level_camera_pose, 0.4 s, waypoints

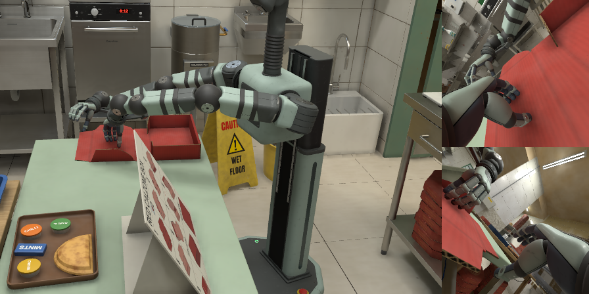R -484 784 1741, -21 59 -78, -14 -81 -57, 70, tips 12 -2 104, 18 80 106, 3 80 105, -10 81 102. L -333 799 1642, 0 100 0, 51 0 -86, 40, tips 12 -12 105, 18 -64 105, 3 -65 105, -11 -66 102. Base. Camera 1674, 2 44 90, 100 -5 0
R379696685479559422486419443070t500500500i500500500m500500500r500500500 L417700661500600500551500414040t500500500i500500500m500500500r500500500 B500500500

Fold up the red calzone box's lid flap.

R380699678480559422486419443069 L417704661502600499551498414040t500499500i500498500m500500501
